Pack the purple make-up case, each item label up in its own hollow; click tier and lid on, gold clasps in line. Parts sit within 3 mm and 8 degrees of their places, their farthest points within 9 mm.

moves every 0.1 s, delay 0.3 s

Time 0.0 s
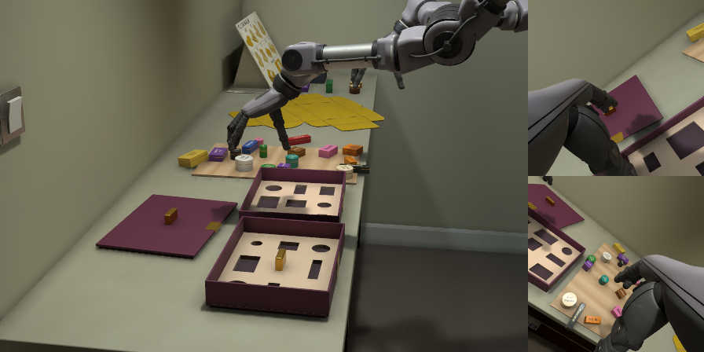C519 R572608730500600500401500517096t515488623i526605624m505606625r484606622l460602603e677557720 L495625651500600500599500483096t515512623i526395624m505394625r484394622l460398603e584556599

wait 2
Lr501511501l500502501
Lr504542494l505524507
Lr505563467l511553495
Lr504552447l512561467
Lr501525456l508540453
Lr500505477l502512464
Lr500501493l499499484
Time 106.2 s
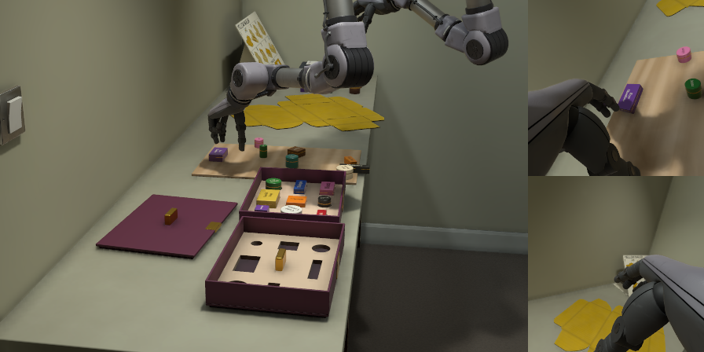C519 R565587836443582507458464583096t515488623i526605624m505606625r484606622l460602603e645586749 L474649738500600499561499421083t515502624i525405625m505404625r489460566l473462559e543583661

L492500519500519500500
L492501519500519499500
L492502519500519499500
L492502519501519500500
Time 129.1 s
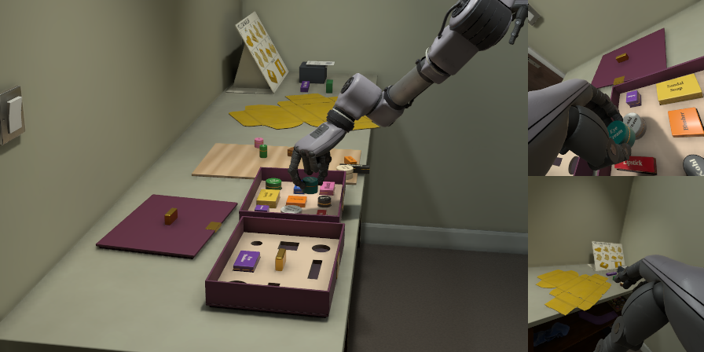C519 R675587818443582507459464584096t515488623i526605624m505606625r484606622l460602603e753586730 L524645644500600499593501536029t516475624i523430625m505430625r488458556l472460551e600550611

L504502446499482500500
L504507451499483499500
L504514459500486499500
L502520474500492500500
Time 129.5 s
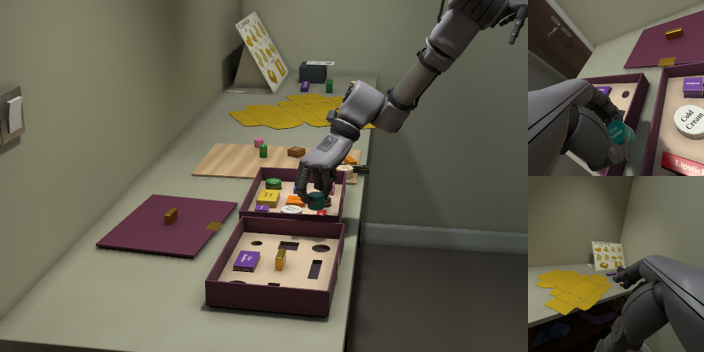C519 R675587818443582507459464584096t515488623i526605624m505606625r484606622l460602603e753586730 L525645620500600500580500561029t515475624i523430625m505430625r488457555l472459550e597540606

L501524489499496501500
L501522499
L500516501
L500509500
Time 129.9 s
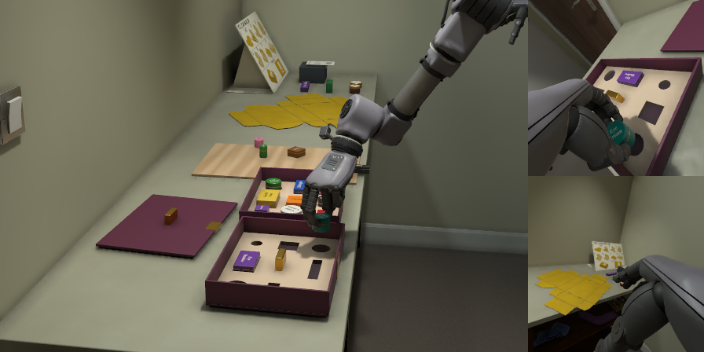C519 R675587818444582507459464584096t515488623i526605624m505606625r484606622l460602603e753586730 L526650602500600500566500575029t515475624i523430625m505430625r488457555l472459550e600544608

L500504501
L500502501
hold
hold
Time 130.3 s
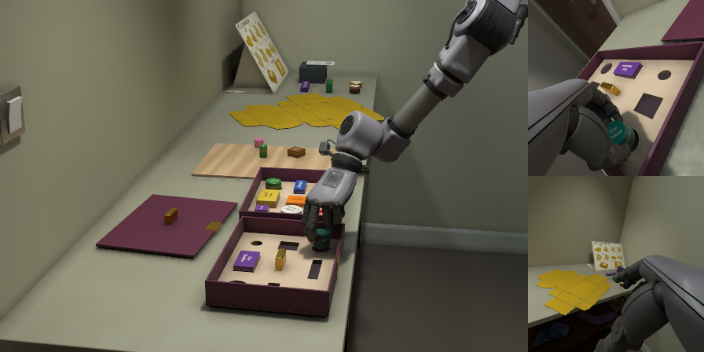C519 R675587818444582508459464584096t515488623i526605624m505606625r484606622l460602603e753586730 L527658602500600499565501576029t515475624i523430625m505430625r488457555l472459550e604554613

hold
L500500500500500499500
L499502500500501498500
L499504500
L500505500
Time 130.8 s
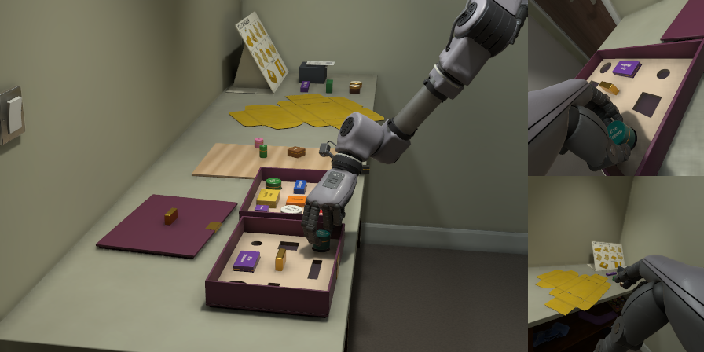C519 R675587818444582508459464584096t515488623i526605624m505606625r484606622l460602603e753586730 L527658602500600499565501576029t515475624i523430625m505430625r488457555l472459550e604555613

L500505500
L500505500
L500504500
hold
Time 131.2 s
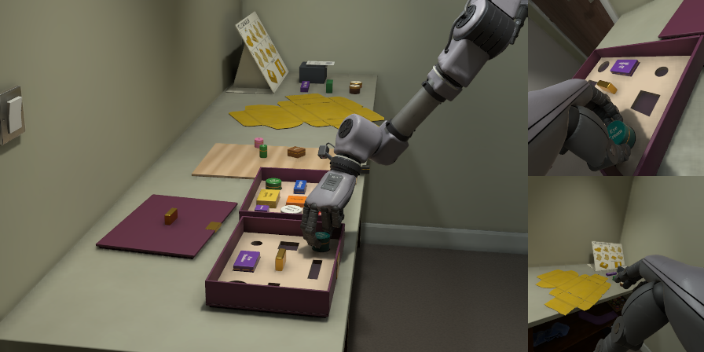C519 R675587818444582508459464584096t515488623i526605624m505606625r484606622l460602603e753586730 L527659602502600499566500575029t515475624i523430625m505430625r488457555l472459550e604557615

hold
hold
L500500500
Lt501492498i500504499m500505498
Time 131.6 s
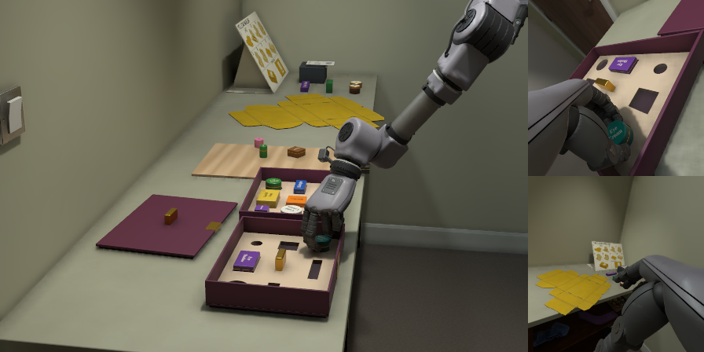C519 R675587818443582508459464584096t515488623i526605624m505606625r484606622l460602603e753586730 L527661602502600499566500575029t515475624i523430625m505430625r488457555l472459550e604558617

L500501499t500497500i500501500m500502500
L499501499t500501500i500499500m500499500
L499500499
L499499500i500499500m500499500
L500499500t500501500i500499500m500499500
Lt500503500i500497500m500497500
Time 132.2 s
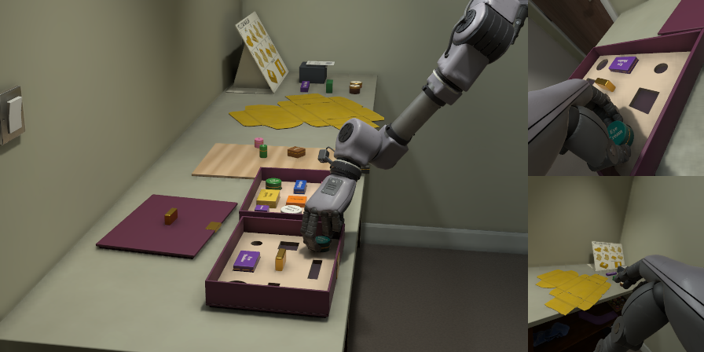C519 R675587818444582508459464584096t515488623i526605624m505606625r484606622l460602603e753586730 L526661602502600499566500575031t515476624i523430625m505430625r488457555l472459550e604559617

Lt500507500i501494500m500494500r500501503l500501502
Lt500506500i500495500m500496500r500503506l501502505
Lt500504500r500502507l501502506
L500497500r500502507l501502506
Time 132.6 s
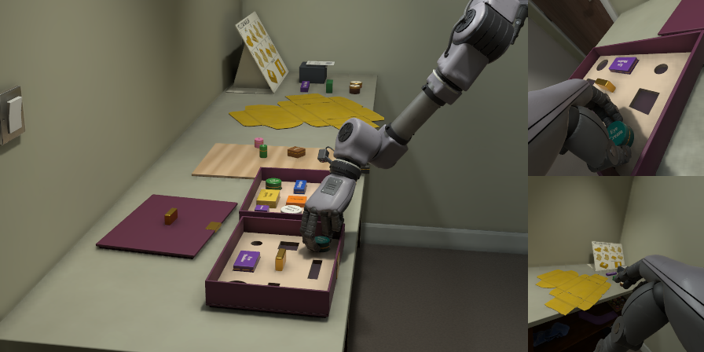C519 R675587818444582508459464584096t515488623i526605624m505606625r484606622l460602603e753586730 L526661602501600499566500575034t515478624i523428625m505428625r488457555l472459550e604559617

L500490500l500501504
L500482501t500496500i500502500m500503500r500501504l500500503
L500474504t500495500i500505500m500505500r500500502l500500502
L503472515501502500500t500495500m500505500
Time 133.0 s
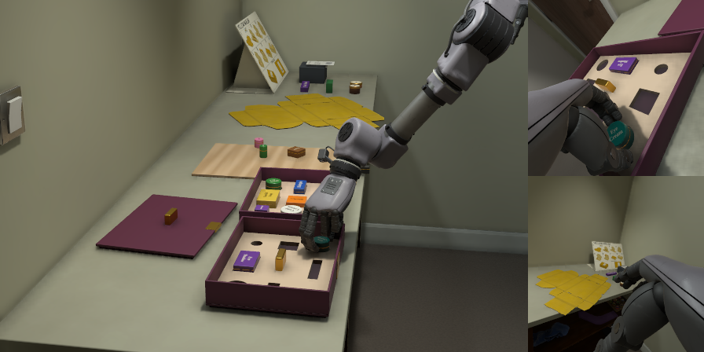C519 R675587818444582508459464584096t515488623i526605624m505606625r484606622l460602603e753586730 L526661602501600499566500575044t515483624i523423625m505424625r489459562l473462556e604558616

L507479532501504500500t501500500i500501500m500501500
L510489546500506499500t501496500i500501500m500502500r500500499l500500499
L511496552500507499500t500501500m500501500r500499500l500500499
L511499553500507500500t500499500i500501500r500499500l500500499
